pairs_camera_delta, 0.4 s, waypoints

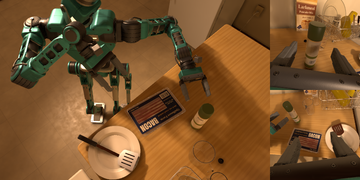R -67 -35 718, 60 71 37, -60 71 -38, 75. L 273 25 874, 22 93 -29, -98 20 -10, 86. Camera 1866, -1 -48 -88

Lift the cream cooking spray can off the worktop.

R: position x=+21 y=+8 z=-2 rotation rx=+1.8 ry=-0.9 rz=+3.6 | L: position x=+5 y=+19 z=+25 rotation rx=-1.0 ry=-0.5 rz=-1.4
